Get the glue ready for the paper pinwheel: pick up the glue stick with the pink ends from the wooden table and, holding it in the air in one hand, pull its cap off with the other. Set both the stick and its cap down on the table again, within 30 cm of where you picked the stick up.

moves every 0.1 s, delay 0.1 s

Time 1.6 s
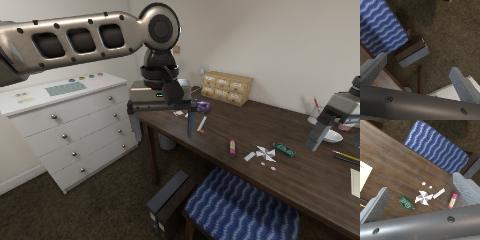C532 R594555316500600500400500491110e622498250 L492549319500600500400500491110e425505294

hold
Re502504501
Re504510502
Re505514503
R504504500500501500460
R513513502502502500460e508521497
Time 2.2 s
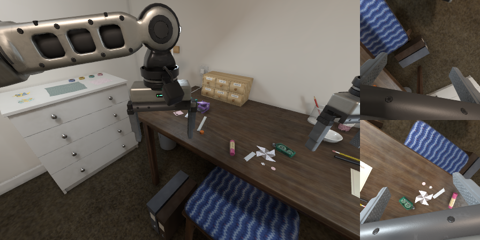C532 R594555316500600500400500492110e623502251 L492549319500600500400500491110e425505294

R523523503503504500460e512533492
R533533504504506500481e513547491
R537540507505508499500e511564493
R536545512506509499500
R529546517506509499500e499556500
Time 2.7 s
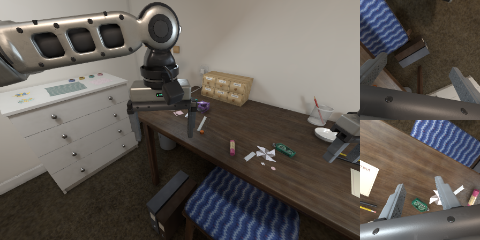C532 R609571319500600507400500502052e629523247 L492549319500600500400500491110e425505294

R514541521506509498500e496532506
R501536525506509498500e494526512
R487531530506508499500e488537522
R470525535505507499500e480545532
R457516538504505499500e473541540
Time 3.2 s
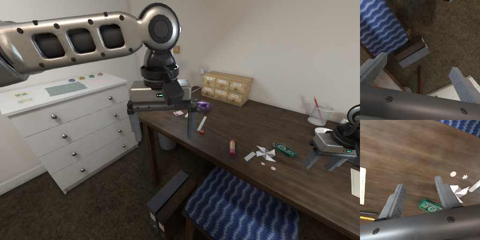C532 R610591332504599517402501518052e626547252 L492549319500600500400500491110e425505294

R451509537503504499500e469532542
R449506534503504500500e467525541
R448505533503503500500e465519539
R449504532503503500500e464514537
R451504531503503500500e464507535
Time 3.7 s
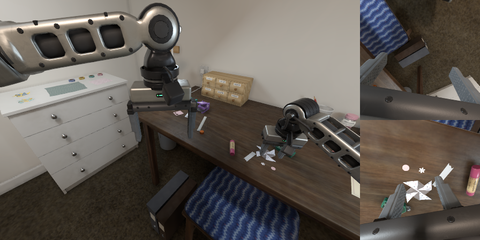C532 R584596351506598521403501525052e609564274 L492549319500600500400500491110e425505294

R455504528502503500500e470499531
R460503525502502500500e473496526
R468503521502502500500
R474502517502502500500
R483501511
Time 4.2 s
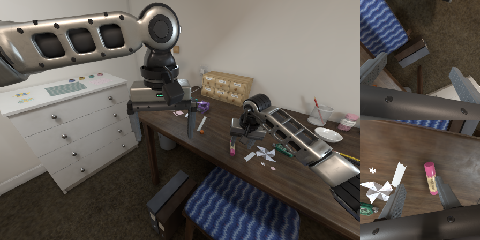C532 R562598365508597524405500530052e593564290 L492549319500600500400500491110e425505294

hold
hold
hold
hold
R502509509
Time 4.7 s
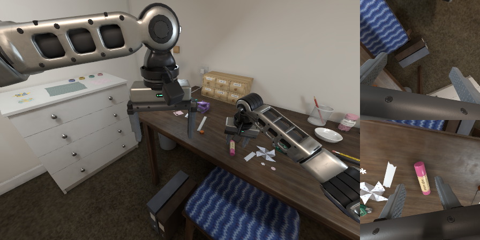C532 R559598367508597525405500530052e589564292 L492549319500600500400500491110e425505294

R503518519500499500500
R503523521
R503523517
R503519512
R503514508
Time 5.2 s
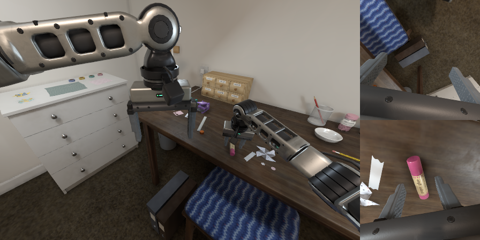C532 R561608375508597524404500529052e584564295 L492549319500600500400500491110e425505294

R501507504
hold
R500500500
hold
R501501500500500500460
R500500500500500500460
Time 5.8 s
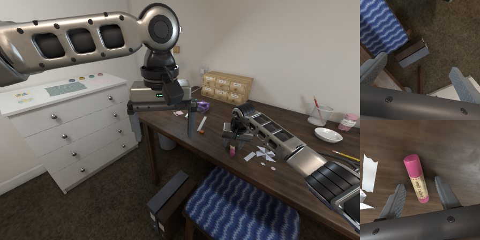C532 R561610377508597525404500529052e583564296 L492549319500600500400500491110e425505294

R500500500500500500460
R500500500500500500481
hold
hold
R499488498 L502503504502506503460
R498474496499501500500 L505506508504513507460
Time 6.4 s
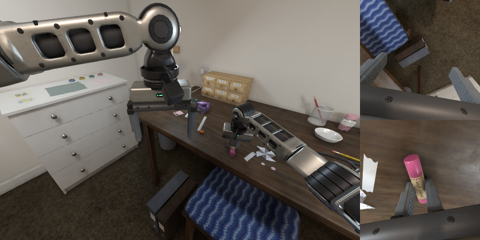C532 R562610377508597525404500529019e583564296 L492549319500600500400500492110e425505294

R496463495497505503500e499490506 L508508511507520511460
R492461493494511507500 L509510514509524513472
R487473492490519511500 L510511516509527515500
R484489493487525514500 L511512518510528516500
R483498494486527515500 L512512519510529515500
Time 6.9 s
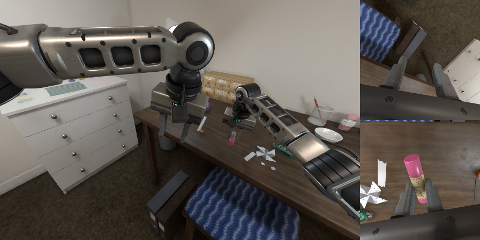C532 R557594373500599513413493549019e581558299 L496554326481596518408475532046e436504296

R482498494486527516500 L512511518510529515500e521496500
R482498494486527516500 L512511518510529515500e519496499
R482498495486527516500 L514511518510529515500
R482497496486527515500 L515510518510529515500
R482497497486526515500 L515510518510529515500
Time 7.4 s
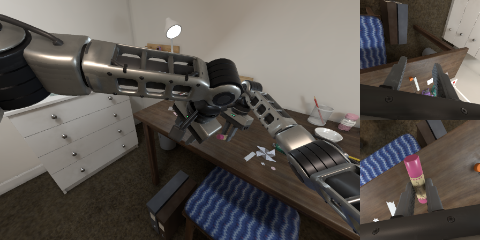C532 R548593370471596494452491587019e573555303 L503561336473583549447445565046e448503296

R484497497487524514500 L515510518510529516500
R486498498489521512500 L516510518510529516500e510499499
R489498498491517510500 L517510517510529515500e508499499
R491498499493513508500 L517510516510529515500e506500499
R495499500496507504500 L517511516510529515500e504501500
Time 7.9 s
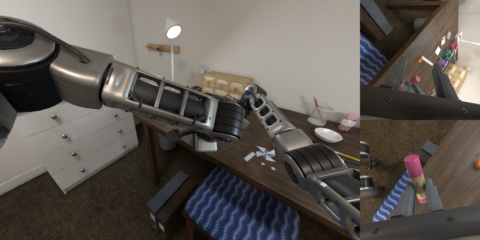C532 R540591369448585491490504599019e572557303 L512566346485565575504425566046e454504296

L517511516510529515500e503501500
L518511515510529515500
L518511515510529515500
L518510514509527514500e493512505
L516510513508526513500e491515506
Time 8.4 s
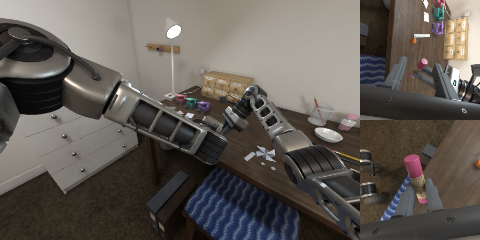C532 R539591369445583491494506600019e571558303 L522572354513549586555424534046e455505296

L514510512508523512500e489517506
L513509511507519510500e492516505
L511509514504511506500e498516504
L508508515502505503500e502515503
L505505510e501511502
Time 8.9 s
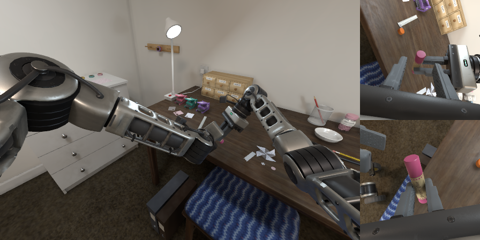C532 R539591369446583491493506600019e572557303 L529577361533543584574433505046e452513299

R500500499500501500500
hold
hold
L503503507
L505507513499500499500e503514502
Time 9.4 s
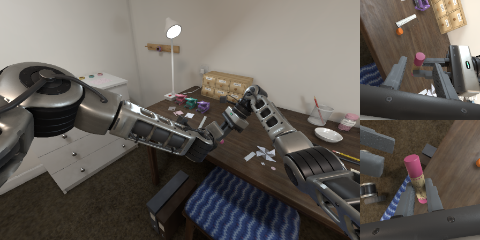C532 R539591369446583492494506600019e572558302 L530578363534543584575434504046e452516299

L506509515e501519502
L505507514e504518502
Re496501501 L505505510500501500500e503513501
L504504507e501509500
L502503504
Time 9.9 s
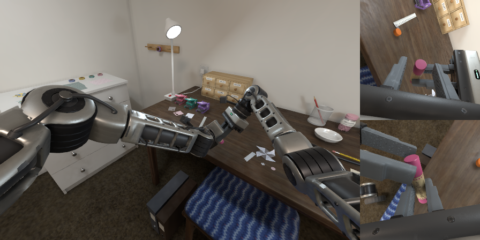C532 R539591369445583492494506600019e571558302 L533582370535544583574433504046e454524300

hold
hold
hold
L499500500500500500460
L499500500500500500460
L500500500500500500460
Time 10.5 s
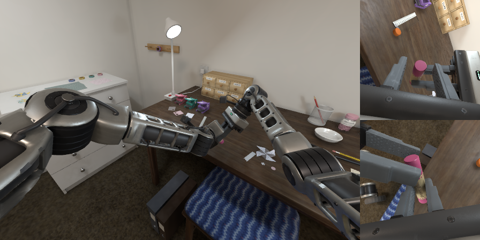C532 R539591369446583492494506600019e571559302 L533582371535544583574433504041e455525300

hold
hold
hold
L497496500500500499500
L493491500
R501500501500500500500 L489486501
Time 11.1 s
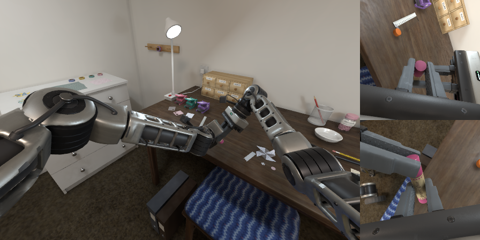C532 R539591369445583492494506600019e571559302 L532582371535544583574433504019e454525300

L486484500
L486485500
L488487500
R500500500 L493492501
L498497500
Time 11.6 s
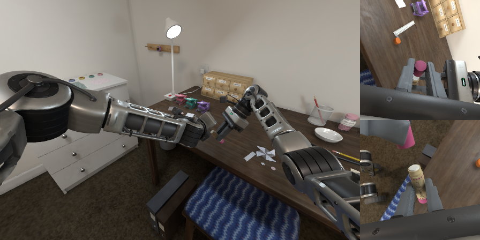C532 R539591369445583491494506600019e571558303 L526574371535543583574433504020e447519300

hold
hold
R505501501503495497500 L500504502501502504500
R510502503506489493500 L500509504502505509500
R514503505509484489500 L500513504503508513500
R517504505510481486500 L500516505504510516500
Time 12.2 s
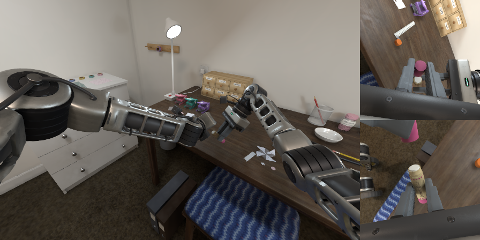C532 R541591370450586491486502599019e571556303 L525575372535544582578437501019e447518300

R520504506512478485500 L500519506505512519500e509504500
R521504508512477484500 L501521507505513521500e508511501
R521504508512477484500 L500522507505514522500e505514501
R521503508513477484500 L500522507506514522500e507513500
R521503509513477484500 L500523508506513521500e509516500
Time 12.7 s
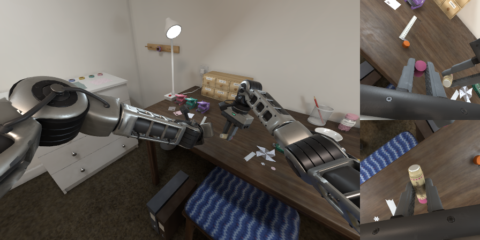C532 R551594373479598496448492585019e572553304 L526586375536550578592469477019e452522300

R520503509512477484500 L501525508505511519500e510521500
R519503510512477485500 L502525510503508513500
R518505509511478486500 L504525511502505508500e512527497
R515515509509483488500 L505522510501503504500e510531497
R511526508507488492500 L503520509e510527496
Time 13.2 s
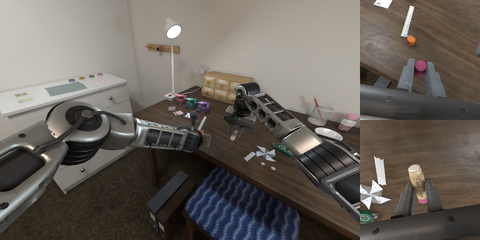C532 R562595378505599516415496553019e579556301 L527599380535555576591499459019e458533299

R507529506504493496500 L503516508e511522495
R505527504 L503514506e510520495
R501520503 L502509505e509515496
R500514502 L501506504e506511496
R500507501 L501503502
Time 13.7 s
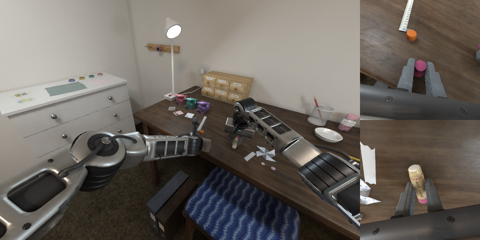C532 R566609381510597523409500542019e580561299 L528607384535555576591500458019e463545297

R500502500
R500501500500500499500 L500500500
hold
hold
R500501499500500500540 L500500500500500501540
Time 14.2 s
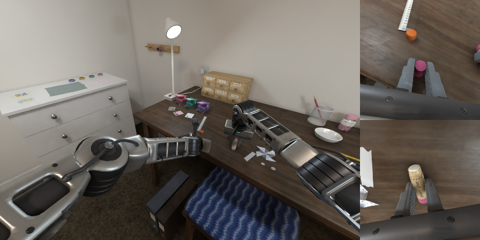C532 R566610381511597523409500542019e579561299 L529608384535555576591499458019e464546296

R500501499500500500540 L500500500500500501540
R500501500500500500539 L500500500500500500532
hold
hold
hold
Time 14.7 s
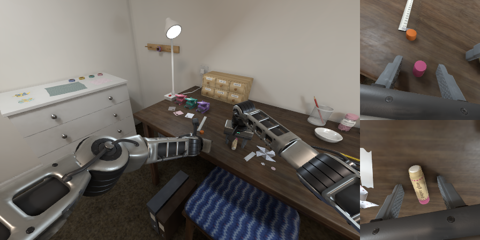C532 R566611381511597523409500542060e579561299 L529608384535555576591500458060e464546296

R500498500 L499499500
R500492499 L498494497
R499484498 L497486493e480491506
R498476496 L496476490
R498471494 L494470489
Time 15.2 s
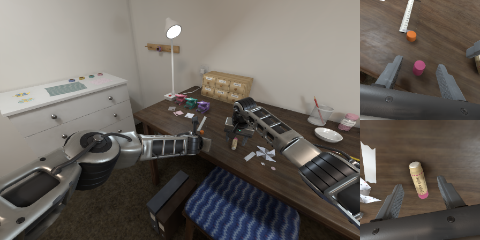C532 R565606381511597523409500542060e580560299 L528604382535555576591500458060e460544298

R497470493 L495468489
R496473492 L496470490
R497478492 L497475493
R497482494 L498481495
R498490497e505494500 L499490497
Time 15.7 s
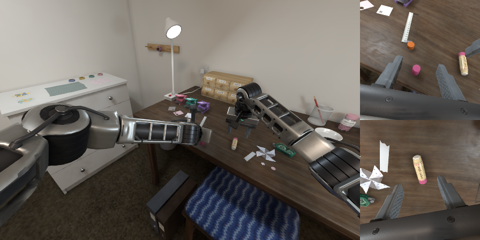C532 R564592377511597523409500542060e584557299 L525589377535555576591500458060e449532300

L499497499
hold
R500500500 L500500500
hold
hold
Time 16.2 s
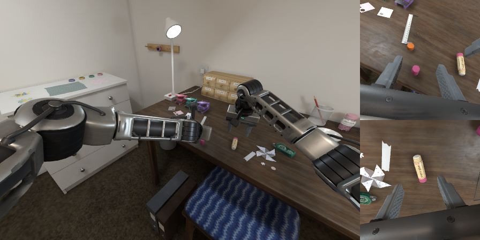C532 R564590376511597523409500542060e585555299 L525587377535555576591500458060e448529301

hold
hold
hold
hold
hold
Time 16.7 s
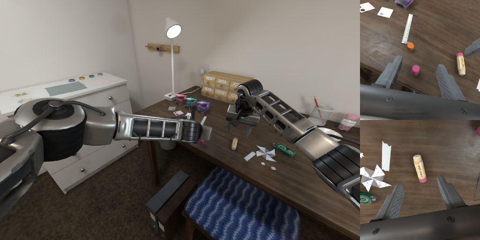C532 R564590376511597523409500542060e585555299 L525587377535555576591500458060e448529301

done
